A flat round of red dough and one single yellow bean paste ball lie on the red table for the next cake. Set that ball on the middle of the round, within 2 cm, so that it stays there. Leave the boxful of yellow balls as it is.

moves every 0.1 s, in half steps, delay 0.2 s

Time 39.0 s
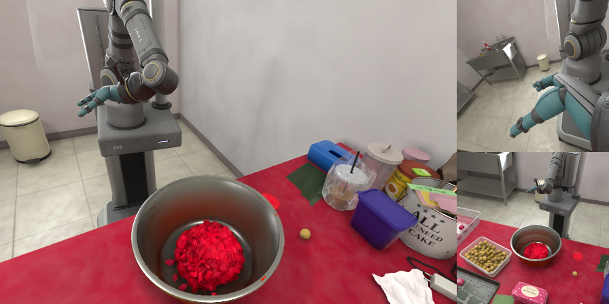C534 R417569386426546450454520587081t513490603i518589604m503590605e426511446

R499500498
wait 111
R517502503502492499500t500504501i500497501m500496500
R539506507503482500500t500509501i500491501m500491500
R564510511506470501500t500511501i500489501m500488500
R581514514506462501500t500513500i500488500m500488500
R594516514507456503500t500511500i500490500m500488500
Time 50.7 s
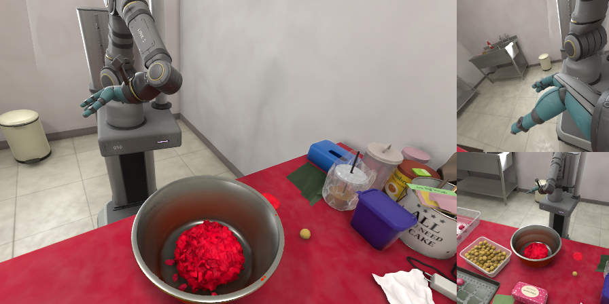C534 R420569387429546447450519584076t513495605i518583606m503584605e427511446

R599518515507454503500i500494500m500492500
R604520515507452503500m500498500
R605520513507452503500t500503500m500498500
R606520511507450503500t500504500i500496500m500496500
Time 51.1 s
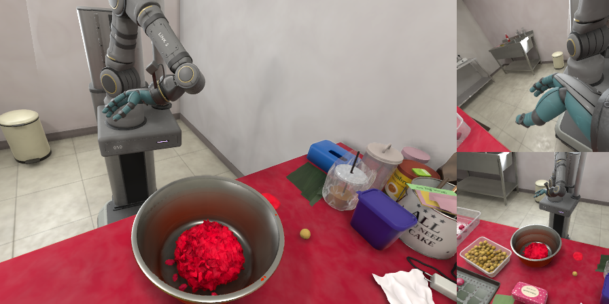C534 R435572389443547433431516571052t513507605i518572606m503571605e430512448

R605522509505450504500t500503500
R605522506505450504500i500499500m500499500
R605522506505450504500t500503500i500499500m500499500
R606522503503450505500t500501500i500499500m500499500
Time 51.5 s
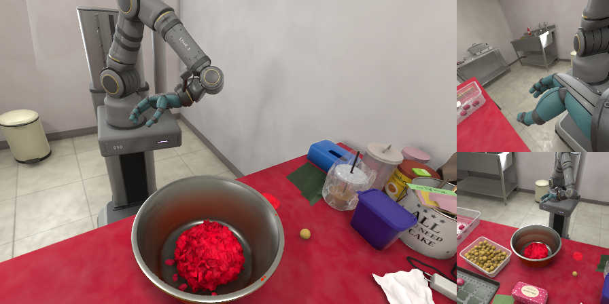C534 R455576390464549421413512547045t513511605i518569606m504568605e437514449

R604522505503450505500t500502500i500498500
R604524502503450505500t500499500
R603524500503450505500
R603526496501450504500
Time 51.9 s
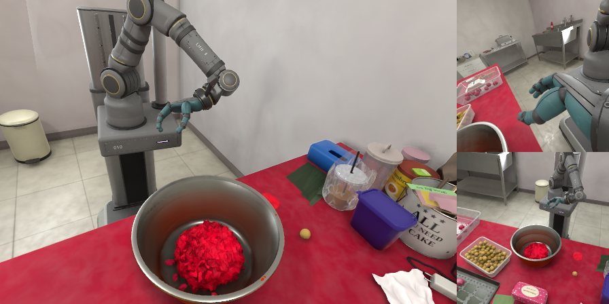C534 R471579391482550415404509525043t513512605i518568606m504567605e441516450

R603526496501450504500
R603526493501450504500e537522511
R602526491499450506500
R602526489499450506500
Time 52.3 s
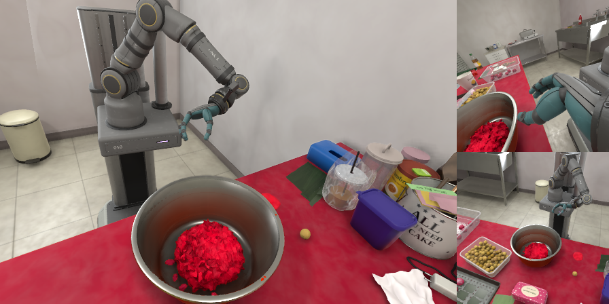C534 R490584390507551414400505495043t513511605i518567606m504567605e449520450

R601528487500450507500
R599528484500450507500
R598530482497450507500
R597530478497450507500
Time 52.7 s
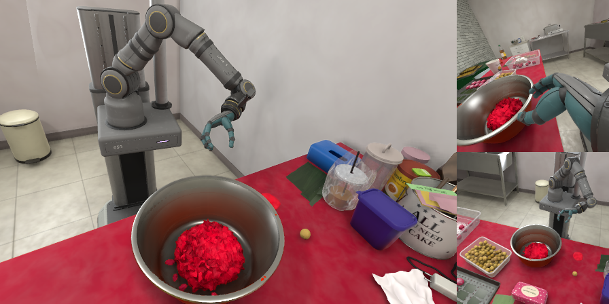C534 R505588389525551418404502472043t513511605i518567606m504567605e453523451

R599532476497450507500
R596532473497450507500
R594534470497448507500
R592536467496450505500
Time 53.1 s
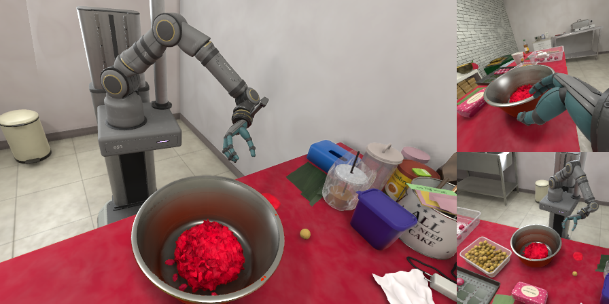C534 R524594386547552428417497444043t513511605i518567606m504567605e460529450

R591538462496450505500
R589540459496450505500
R585542454495450506500
R582544449495450506500
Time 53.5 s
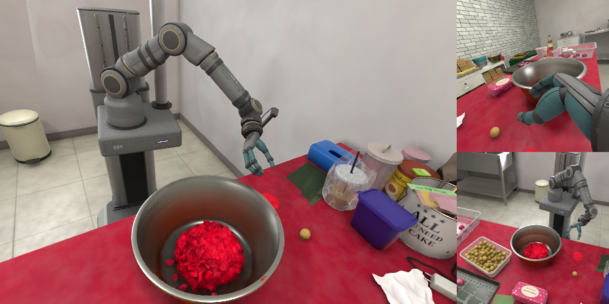C534 R540600381563552442435493424043t513511605i518567606m504567605e464535447

R579546446495450506500
R573550441495450506500
R568552437495450506500
R557552435495452506500
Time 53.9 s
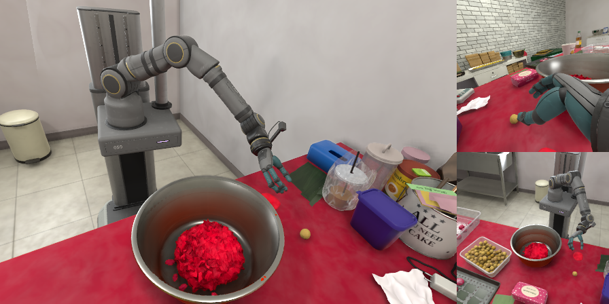C534 R554607374574553459459489410043t513511605i518567606m504567605e468544442

R545550436496456505500
R529544445496464505500
R518536453498474504500
R508522467498484501500
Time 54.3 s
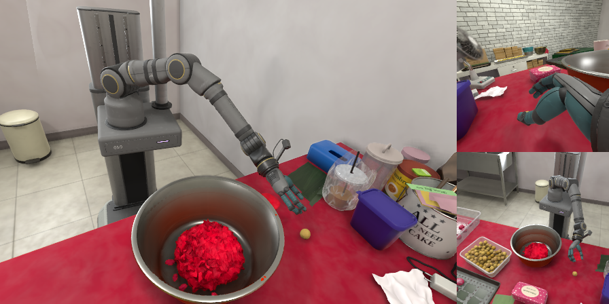C534 R562615365580555477482485403043t513511605i518567606m504567605e471555435

hold
R500502493500496500500
hold
hold
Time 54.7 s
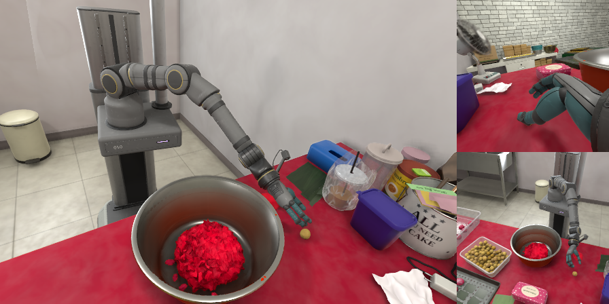C534 R564618361581556482489484402043t513511605i518567606m504567605e470559432

hold
hold
hold
R496496498
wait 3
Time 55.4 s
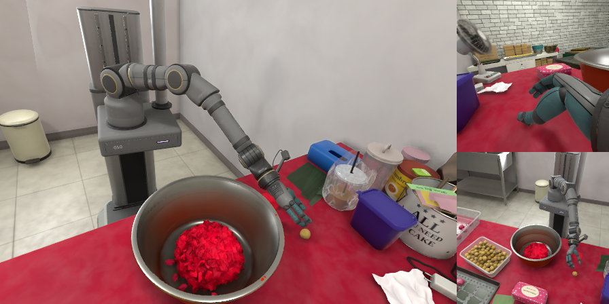C534 R564618361581556483490484402043t513511605i518567606m504567605e470559432

hold
R501520492m500501500
R507544485500498500500t500503500i500497500m500497500
R512566482i500498500m500499500
R514570482500496500500
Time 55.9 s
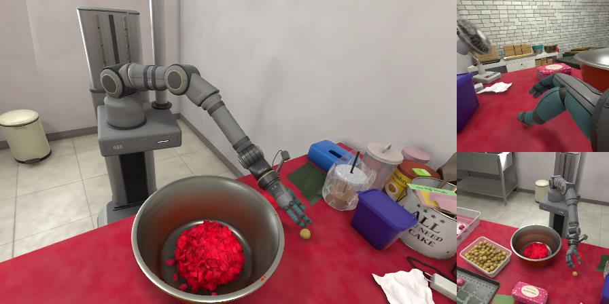C534 R564621360581556483490484402043t513511605i518567606m504567605e471561431

R515564487t500501500i500498500m500499500
R513550491t500502500i500497500m500498500
R509532496t500501500i500499500
Rm500499500
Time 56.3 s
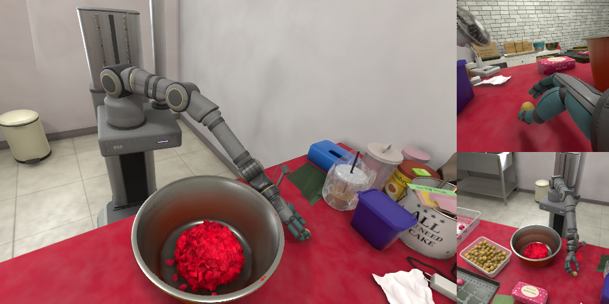C534 R567631358581556484492484402038t513514605i518564606m504565605e471575429

hold
Rt500502500i500496500m500497500
Rt500505500i500494500m500495500
Ri500494500m500495500
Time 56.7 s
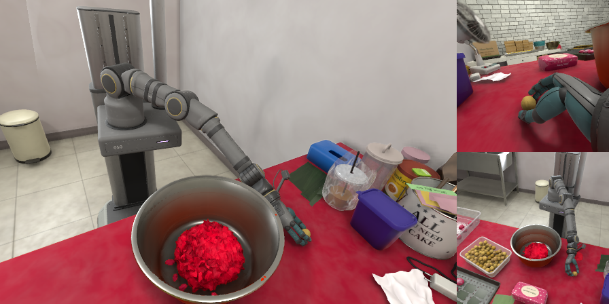C534 R567633358581556484492484402036t513515605i518563606m504564605e470578428

Rt500505500m500496500
Ri500497499m500499499
Ri500497499m500499499
Ri500498500
Rt500503499i500498500m500499500
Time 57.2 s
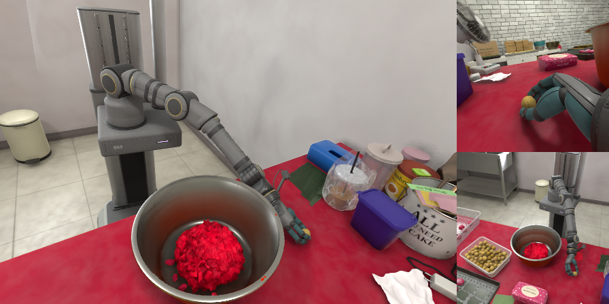C534 R567633358581556484492484402024t513521604i518557605m504558605e470578428

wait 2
R497486500
R497472502
R495456506
R491450511
R490460510
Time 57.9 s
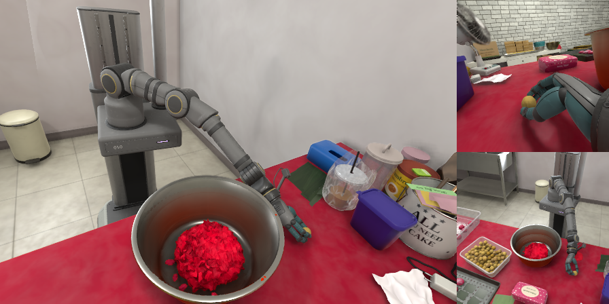C534 R567630358581556484492484402023t513521604i518557605m504558605e471574429

hold
hold
hold
hold
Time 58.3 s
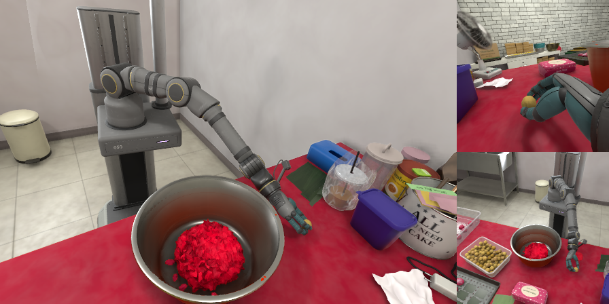C534 R566625359581556484492484402023t513521604i518557605m504558605e471568430

R485494520500500503500e497466507
R471490545501500509500
R455488571502500513500
R445490588504498517500
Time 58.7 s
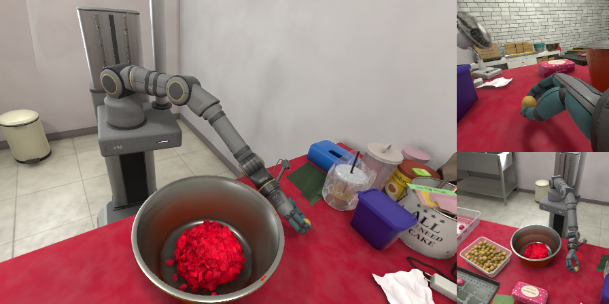C534 R565625361581557484492484402023t513521604i518556605m504558605e471567431

R438496596506498518500
R436500597504498519500
R441510589503500518500
R446518580504500517500
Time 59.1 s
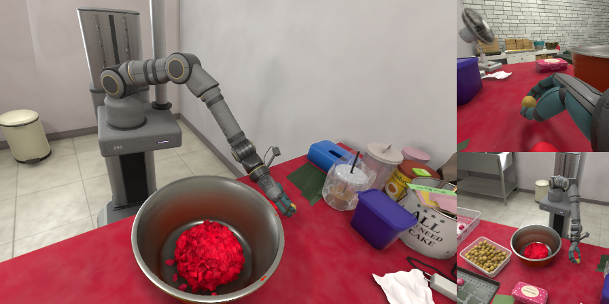C534 R557624374576564486494485401023t513521604i518556605m504558605e470552437

R458528562503500515500
R468532545504500512500
R480532527501500509500
R489526515502500506500
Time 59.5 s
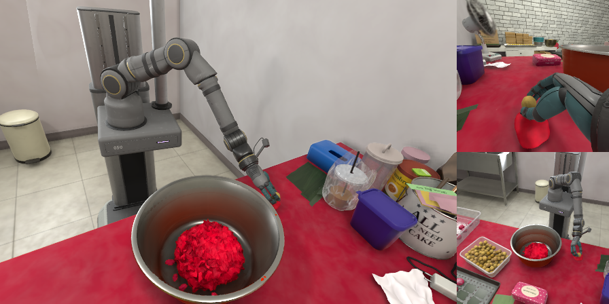C534 R548628387569571487495487401023t513521604i518556605m504558605e468543445

R495518506
hold
hold
hold
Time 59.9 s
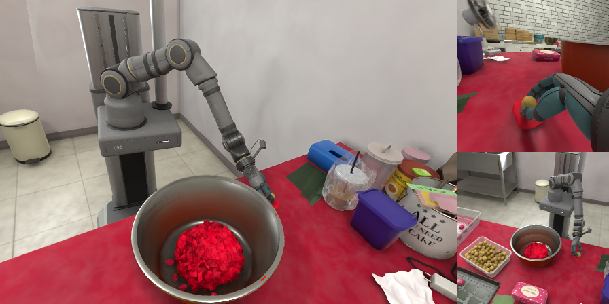C534 R547632389567573488496487401023t513521604i518556605m504558605e469544445

hold
Rt500501500
Rt500498501i500502500m500502501
Rt500495501i500506500m500505501
Rt500494500i500507500m500505500
Rm500504500
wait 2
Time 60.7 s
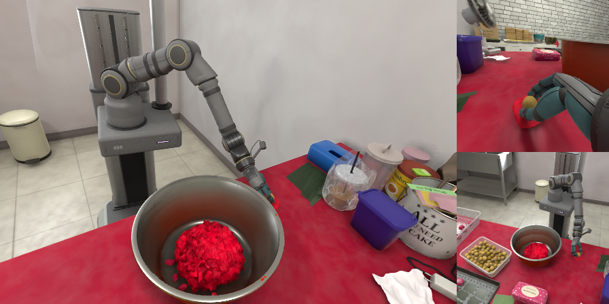C534 R547632389567573488496487401032t513517605i518562605m504562605e469544445

hold
R497482500t500495500i500505500m500505500
R496454501t500489500i500510500m500511500
R485424506t500490500e467442509
R469400515e447420515
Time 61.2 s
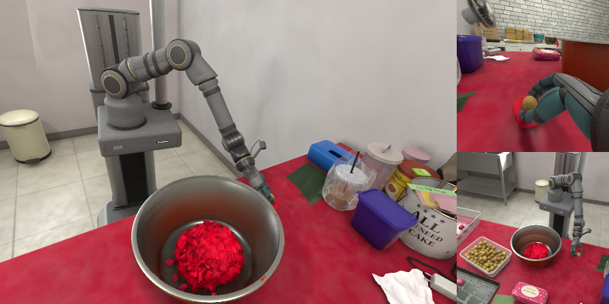C534 R547631389567573488496487401037t513515604i518564605m504564605e469544445

R450398523e435412519
R436412531i500501500
R441440527
R461468518
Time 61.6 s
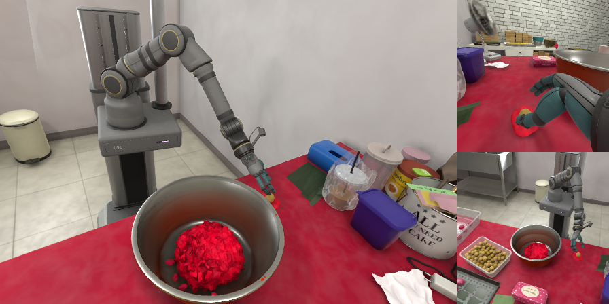C534 R543618391567573488496487401055t513505604i518573605m504574605e462533448

R481486508
hold
R497498500
hold
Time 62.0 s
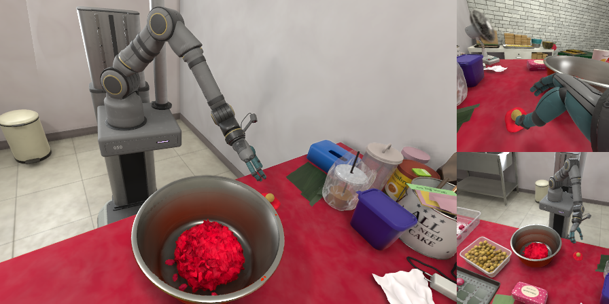C534 R536611395567573488496487401056t513505604i518573605m504574605e455525450

hold
hold
hold
hold
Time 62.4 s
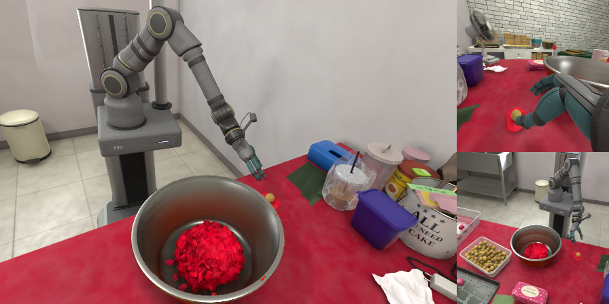C534 R536611395567573488496487401056t513505604i518573605m504574605e455525450

hold
hold
hold
hold
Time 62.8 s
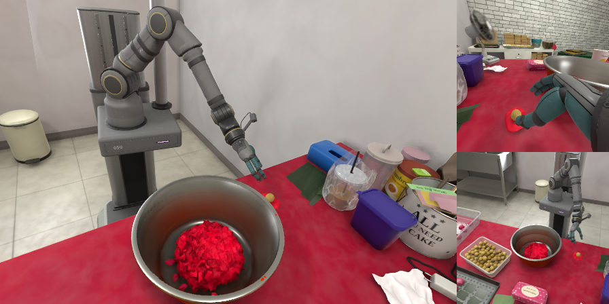C534 R536611395567573488496487401056t513505604i518573605m504574605e455525450

done
